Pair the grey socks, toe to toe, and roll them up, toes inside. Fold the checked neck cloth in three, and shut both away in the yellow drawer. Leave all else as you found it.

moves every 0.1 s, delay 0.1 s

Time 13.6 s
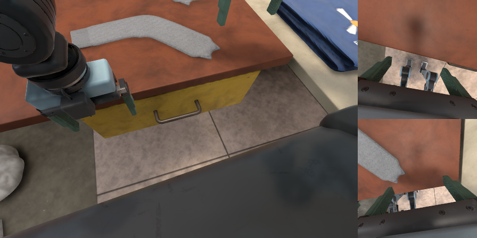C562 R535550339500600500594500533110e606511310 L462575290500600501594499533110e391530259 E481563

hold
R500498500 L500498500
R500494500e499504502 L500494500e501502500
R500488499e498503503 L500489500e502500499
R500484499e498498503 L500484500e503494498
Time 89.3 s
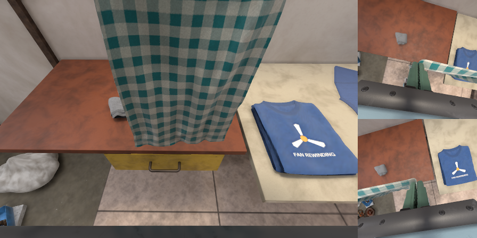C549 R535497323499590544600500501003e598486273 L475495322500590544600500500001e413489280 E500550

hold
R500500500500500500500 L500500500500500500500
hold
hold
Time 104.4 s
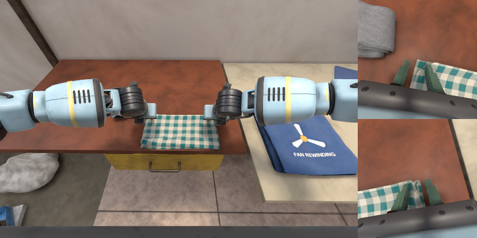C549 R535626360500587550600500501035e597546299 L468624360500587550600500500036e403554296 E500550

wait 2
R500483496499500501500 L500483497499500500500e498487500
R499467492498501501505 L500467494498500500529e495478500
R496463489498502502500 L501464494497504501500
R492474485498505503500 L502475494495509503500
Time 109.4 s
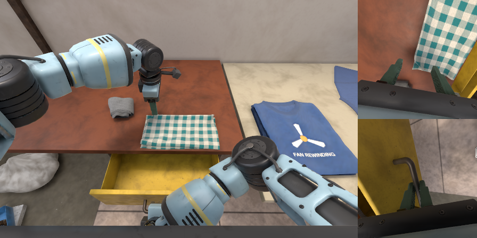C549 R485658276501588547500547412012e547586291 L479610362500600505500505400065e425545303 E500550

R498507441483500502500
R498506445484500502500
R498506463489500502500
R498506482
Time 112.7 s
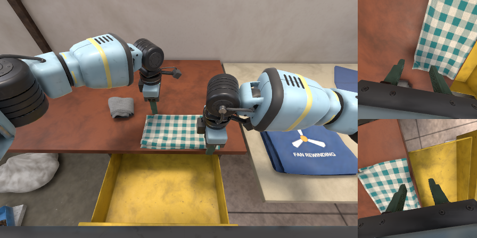C549 R524611321500600504500504400050e599556297 L479610362500600505500505400050e426544304 E500550

R502498549e483492508
R500499549501500500500
R499499550502500500500 L500500499
R498501550
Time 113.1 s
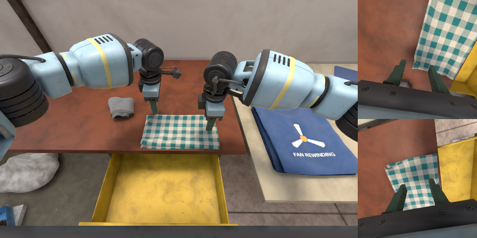C549 R525610343500600504500504400050e592553300 L479610362500600505500505400051e426544304 E500550

R497500547
R498500529
hold
hold
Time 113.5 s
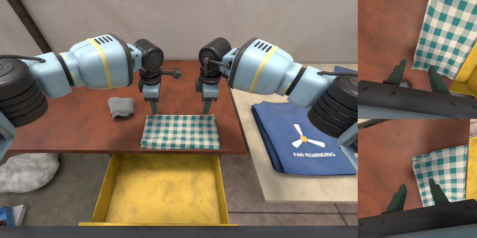C549 R524610361500600504500504400050e579552304 L479610361500600505500505400051e426544303 E500550

hold
hold
hold
R499501500 L500501500
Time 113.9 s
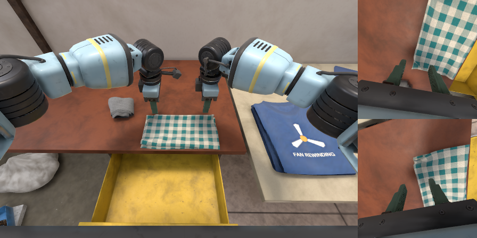C549 R524610361500600505500505400050e579552304 L479610362500600505500505400051e426544304 E500550

R499501501
hold
hold
hold
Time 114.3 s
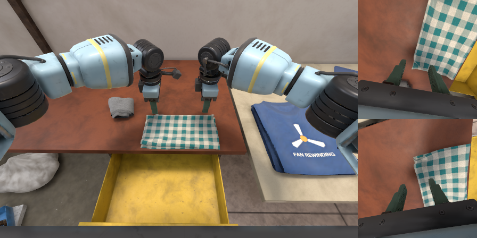C549 R524610361500600505500505400050e579552304 L479610362500600505500505400051e426545303 E500550

R500511498498501500503 L499510500498501500500
R499523496496502500500 L499520499495502500500
R499528495495503500500 L500524498494502500500
R500527496495502500500 L500522499495502500500
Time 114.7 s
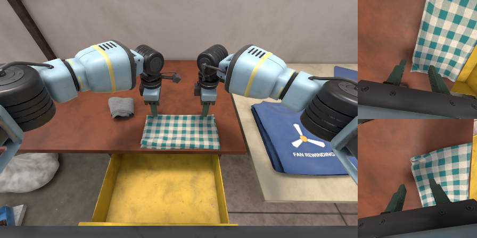C549 R523617360500600501498501400053e577555304 L479616361500600500498500400051e428548304 E500550

R500524496496502500500 L500521499496502500500
R500522497497501500500 L500520499497501500500e511509500
R500520499 L499518499
R500517499499500500489 L499516499500501500491
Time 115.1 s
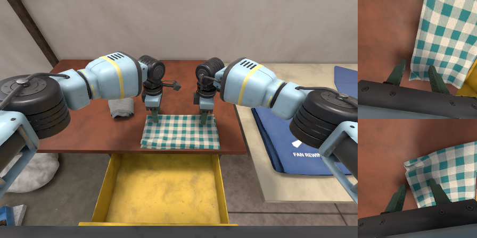C549 R523627359500600495496495400053e574560303 L479625361500600495496495400051e433553304 E500550

R500509498 L500510498
R500505495500500500479 L500503497500500500481
R500505493 L500502495
R501505495500500500490 L500501495500500501490
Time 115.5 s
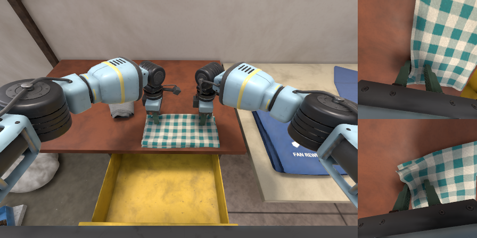C549 R523629358500600495496495400030e574562303 L479628360500600495495495400031e433555304 E500550

R500505494 L500501494
R501505494500500500490 L500501495500500500490
R501505493 L500501495
R501505494500500500494 L499501495499500500494
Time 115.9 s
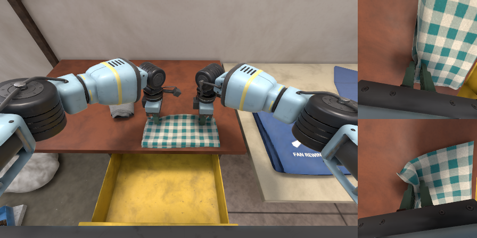C549 R523629356499600495496495400012e576562303 L479628358500600495495495400013e430555303 E500550

R501505494499500499494 L499501495499500500494
R501505494 L500502495500500500495
L500501497500500500495
R501504497 L500500499
